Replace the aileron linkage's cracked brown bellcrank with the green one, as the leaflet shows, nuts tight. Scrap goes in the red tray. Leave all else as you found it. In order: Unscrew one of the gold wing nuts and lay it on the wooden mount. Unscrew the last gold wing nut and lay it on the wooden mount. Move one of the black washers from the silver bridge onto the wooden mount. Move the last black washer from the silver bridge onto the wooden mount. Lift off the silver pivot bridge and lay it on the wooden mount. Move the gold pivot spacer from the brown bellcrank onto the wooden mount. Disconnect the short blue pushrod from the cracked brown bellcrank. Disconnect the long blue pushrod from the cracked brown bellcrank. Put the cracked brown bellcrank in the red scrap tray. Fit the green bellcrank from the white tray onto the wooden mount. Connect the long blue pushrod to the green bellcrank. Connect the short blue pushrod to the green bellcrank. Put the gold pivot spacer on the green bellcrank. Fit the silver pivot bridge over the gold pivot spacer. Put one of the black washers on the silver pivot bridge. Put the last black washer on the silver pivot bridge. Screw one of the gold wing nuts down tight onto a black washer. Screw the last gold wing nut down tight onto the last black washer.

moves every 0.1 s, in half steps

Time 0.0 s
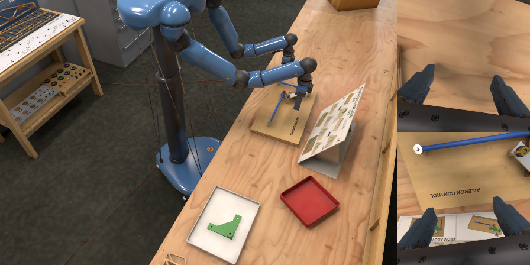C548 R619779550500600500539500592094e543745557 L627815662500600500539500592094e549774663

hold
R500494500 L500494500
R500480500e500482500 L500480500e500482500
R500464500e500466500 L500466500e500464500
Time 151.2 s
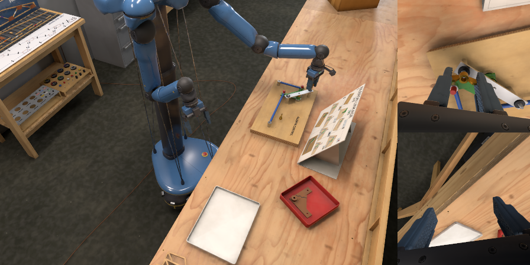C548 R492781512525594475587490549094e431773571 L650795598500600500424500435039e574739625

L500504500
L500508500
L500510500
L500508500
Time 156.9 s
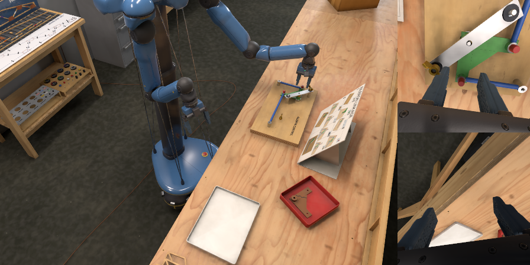C548 R492781512525594475587489549094e431773571 L640795606500600500412500547048e565750630

L545500523500498500500
L543500497
L535500478
L520498479501498498500
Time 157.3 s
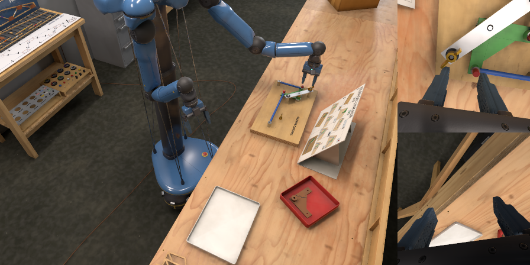C548 R492781512525594475587490549094e431773571 L648796608499600500411500546047e572743629

L507498492
hold
hold
L495500475
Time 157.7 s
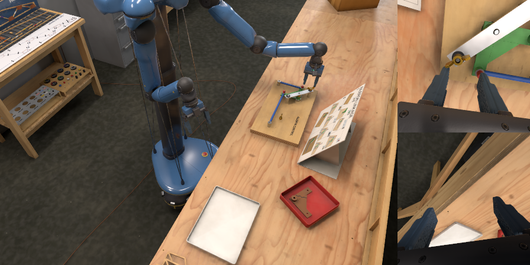C548 R492781512525594475587490549094e431773571 L650796606500600500411500545048e573742628

L489500450
L474500443499498502500
L464498450
L456498473
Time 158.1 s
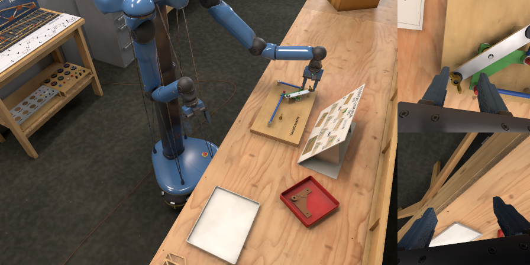C548 R492781512525594475587490549094e431773571 L645796595500600500410500544048e570743624

L454500500500498500500
L466500527
L481500546
L500500557500498500500
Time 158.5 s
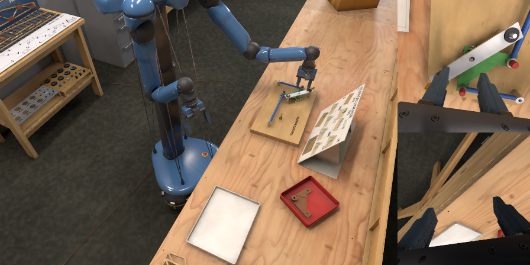C548 R492781512525594475587490549094e431773571 L638796599500600500410500543048e564750627

L520502555
L536500543
L544500525500498500500
L544500500
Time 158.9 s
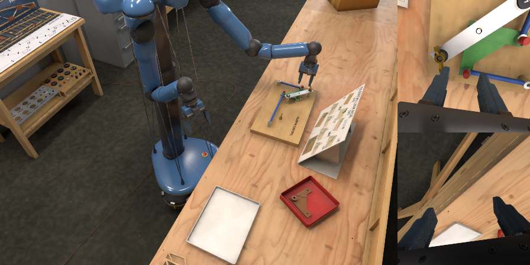C548 R492781512525594475587489549094e431773571 L643796608500600500410500543047e568747630

L535498476500498500500
L516498457
L500500449501490498500
L502504461501454498500
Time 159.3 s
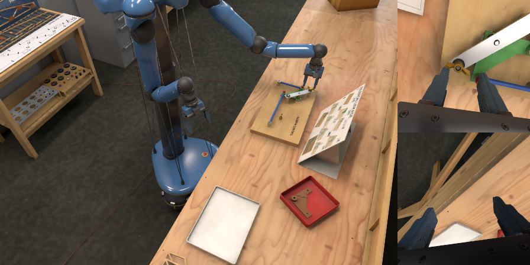C548 R492781512525594475587490549094e431773571 L648796601500600500408500539047e573741626

L511506480500418500500
L510508495500402500500
L502510501500406500500
L499506502499442497500
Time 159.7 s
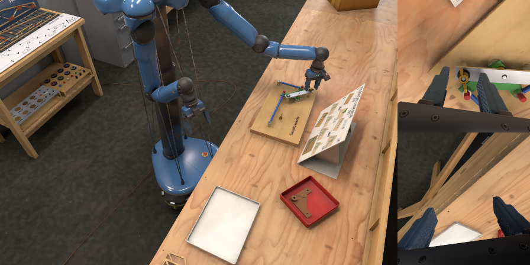C548 R492781512525594475587490549094e431773571 L650798598499600500404500472048e575738624

L499502502498480499500
hold
hold
hold
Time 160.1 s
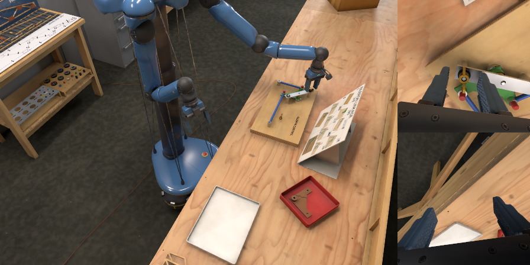C548 R492781512525594475587490549094e431773571 L650798598500600499407500464048e575739625

hold
L500498500502480501500
L499498502500462500460
L500500500500472500460
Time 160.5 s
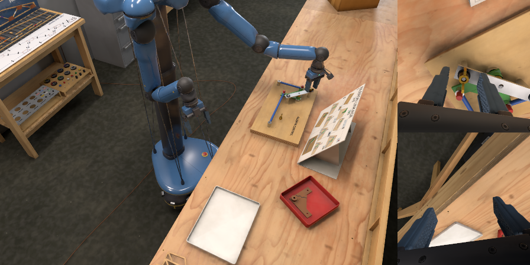C548 R492781512525594475587490549094e431773571 L650798598500600500413500451048e575739625

L498500499500490500460
hold
L499500502500500500468
hold
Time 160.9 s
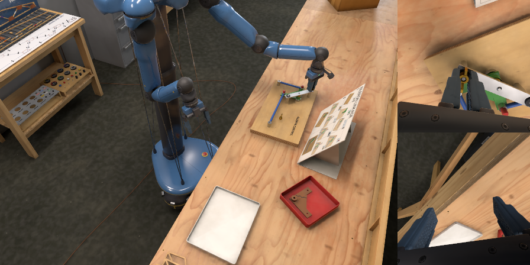C548 R492781512525594475587490549094e431773571 L650798598500600500415500447015e574739625

hold
hold
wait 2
L500500500500534500500
L500500500500566500500
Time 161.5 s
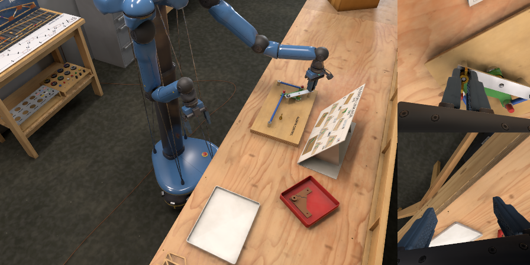C548 R492781512525594475587490549094e431773571 L650798598500600500407500463015e575739625

L500500500500576500500
L500500500500576500500
L500500500500576500500
L500500500500574500500
